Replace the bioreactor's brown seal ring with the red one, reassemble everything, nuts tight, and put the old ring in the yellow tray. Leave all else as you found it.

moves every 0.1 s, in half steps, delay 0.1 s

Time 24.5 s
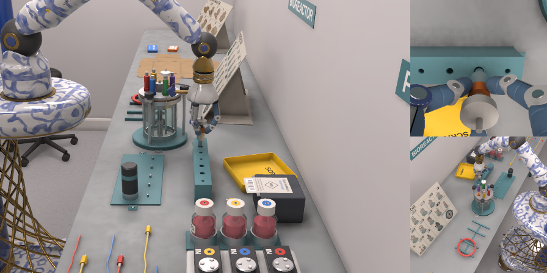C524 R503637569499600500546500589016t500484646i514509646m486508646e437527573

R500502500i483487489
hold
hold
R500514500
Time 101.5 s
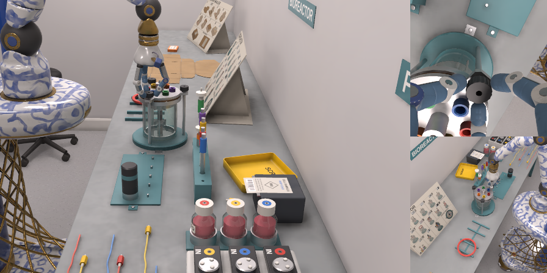C524 R462616594499600500403499524031t500477646i520512646m480511647e403498584

R500494500498612499500
R500498500498618499500
R500500500500620500500
R500500500500620500500
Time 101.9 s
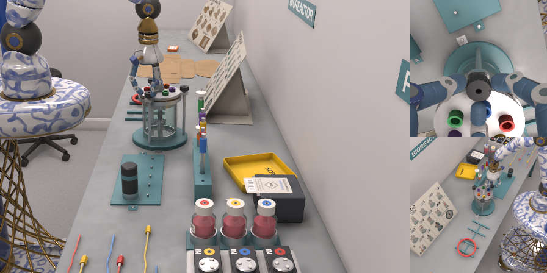C524 R462616594500600500455500589031t500477647i520512646m480511647e402498587

R500498500498618499500
R500498500498618499500
R500500500500620500500
R500500500500620500500
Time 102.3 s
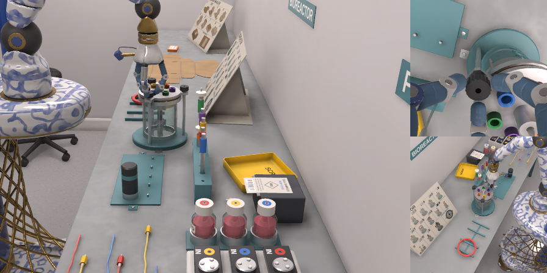C524 R462616594500600500539500592031t500477647i520512646m480511647e402498590

R500500500500618500500
R500500500498618499500e498502522
R500500500498620499500
R500500500500620500500
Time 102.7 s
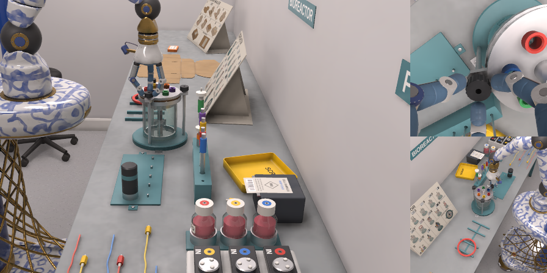C524 R462616594500600500596500529031t500477647i520512646m480511647e401498594

R500500500500620500500
R501500498498620499500
R500498500498618499500
R498498499500618500500
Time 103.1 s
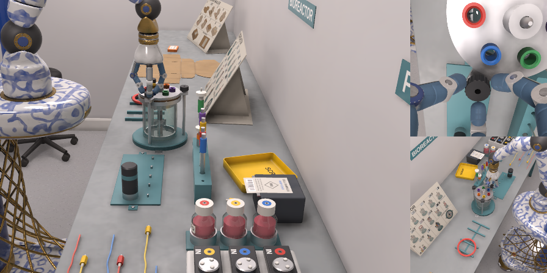C524 R462616594500600500583500444031t500477647i520512646m480511647e401499597

R500500500500620500500
R500500500498620499500
R500500500498618499500
R500500500498618499500e499504529
